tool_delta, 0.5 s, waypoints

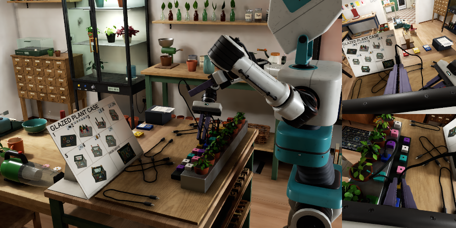R 118 639 1485, -24 76 -60, -93 -1 36, 12. L 77 404 1399, -76 54 37, 48 7 88, 4. Base. Camera 721, -1 33 94, 100 3 0

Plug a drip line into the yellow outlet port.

R493499505501497501488 L500500502500500500497
